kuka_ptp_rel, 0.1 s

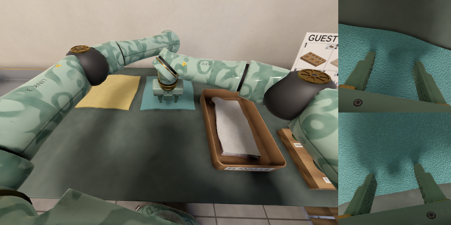R joints 103 -8 -97 67 -129 91 -143, 563 117 852, 26 7 -96, 25 -97 0, 56. L joints 100 13 -93 49 100 -87 79, 732 161 852, 32 9 -94, 26 -97 0, 56. Torso joints 217. Base. Head 14 52. Camera 194 19 1243, 60 15 -78, 25 -97 0

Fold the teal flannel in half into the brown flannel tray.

R: PTP_REL {A1 -0.43, A2 -0.02, A3 -0.22, A4 -0.14, A5 -0.16, A6 -0.42, A7 0.17}
L: PTP_REL {A1 -0.37, A2 -0.21, A3 -0.02, A4 -0.47, A5 -0.33, A6 0.46, A7 -0.33}
